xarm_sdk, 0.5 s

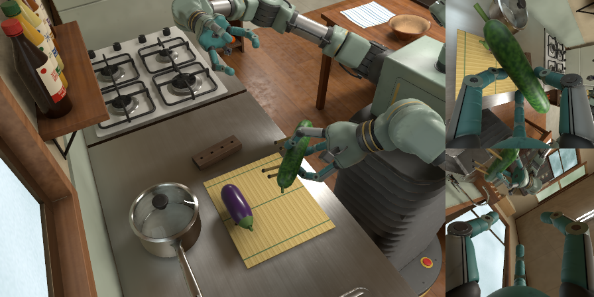R 510 -248 1317, 1 100 -1, -50 2 86, 80, tips 0 -48 147, 41 24 146, -41 24 146. L 518 -11 1172, 42 -66 -63, 36 -51 78, 48, tips 0 35 147, 26 -16 146, -26 -16 146. Base. Camera 898 358 1770, -32 -60 -73, -83 55 -9
right.set_servo_cartesian([510.5, -247.8, 1316.9, 91.0, 30.2, -179.8])
right.set_gripper_position(478)
right.move_thumb(0.0, -48.4, 146.8)
right.move_index(41.1, 24.0, 146.4)
right.move_middle(-41.3, 24.2, 146.3)
left.set_servo_cartesian([518.4, -10.8, 1172.0, 129.0, 1.4, 33.6])
left.set_gripper_position(289)
left.move_thumb(0.0, 35.5, 146.6)
left.move_index(25.8, -15.8, 145.7)
left.move_middle(-26.1, -16.2, 145.6)
base.move(0.0, 0.0, 0.0)

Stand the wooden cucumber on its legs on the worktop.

right.set_servo_cartesian([510.5, -247.6, 1316.9, 91.0, 30.2, -179.8])
right.set_gripper_position(480)
right.move_thumb(0.0, -48.5, 146.4)
right.move_index(41.5, 24.1, 146.5)
right.move_middle(-41.7, 24.3, 146.3)
left.set_servo_cartesian([515.7, -50.6, 1124.8, 147.1, 5.8, 50.7])
left.set_gripper_position(198)
left.move_thumb(0.0, 26.7, 144.6)
left.move_index(25.6, -9.8, 144.7)
left.move_middle(-25.9, -10.3, 144.6)
